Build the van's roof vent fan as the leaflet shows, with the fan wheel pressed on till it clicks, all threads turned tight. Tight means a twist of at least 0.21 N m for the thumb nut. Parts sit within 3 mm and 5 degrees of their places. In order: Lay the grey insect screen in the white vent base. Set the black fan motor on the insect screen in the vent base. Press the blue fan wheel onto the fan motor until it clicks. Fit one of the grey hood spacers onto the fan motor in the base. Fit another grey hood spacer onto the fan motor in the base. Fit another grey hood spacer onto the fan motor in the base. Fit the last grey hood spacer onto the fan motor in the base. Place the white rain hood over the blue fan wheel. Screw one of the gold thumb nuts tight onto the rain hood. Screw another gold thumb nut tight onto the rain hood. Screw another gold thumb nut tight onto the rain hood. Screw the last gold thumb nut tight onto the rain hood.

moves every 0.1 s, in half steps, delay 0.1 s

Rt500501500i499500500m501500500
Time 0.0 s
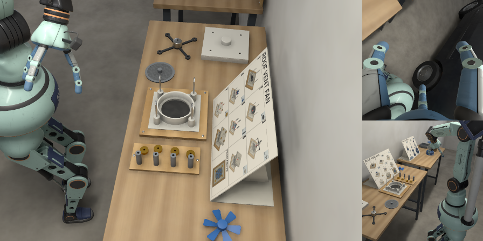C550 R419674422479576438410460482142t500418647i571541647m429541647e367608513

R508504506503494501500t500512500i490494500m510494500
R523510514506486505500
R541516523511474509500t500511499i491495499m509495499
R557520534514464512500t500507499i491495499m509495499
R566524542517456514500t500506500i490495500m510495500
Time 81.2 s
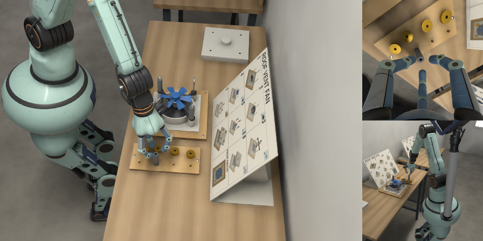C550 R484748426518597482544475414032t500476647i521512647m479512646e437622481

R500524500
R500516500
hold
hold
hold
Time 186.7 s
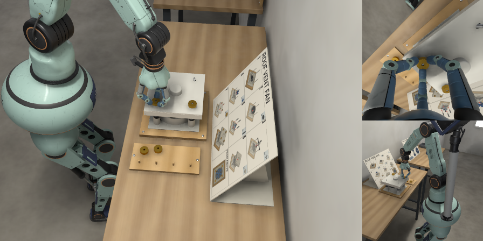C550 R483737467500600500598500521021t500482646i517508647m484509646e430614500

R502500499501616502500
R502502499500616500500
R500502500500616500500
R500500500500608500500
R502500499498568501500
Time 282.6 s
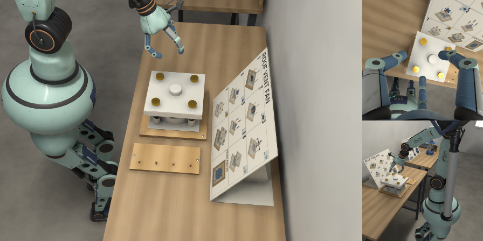C550 R495707497546589494474507404075t500455646i539523646m460523646e393607514

hold
hold
hold
hold
hold
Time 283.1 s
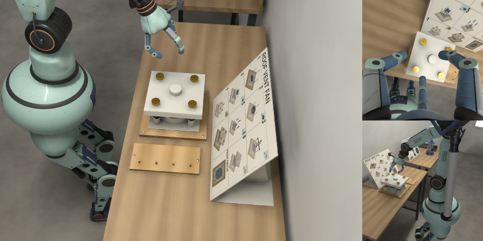C550 R495707497546589494474507404075t500455646i539523646m460523646e393607514

hold
hold
hold
hold
hold
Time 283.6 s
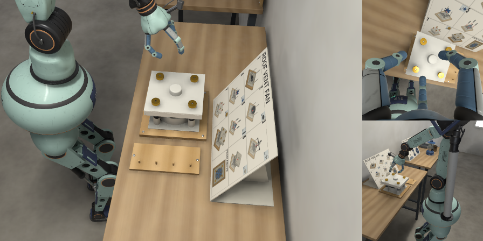C550 R495707497546589494474507404075t500455646i539523646m460523646e393607514

done
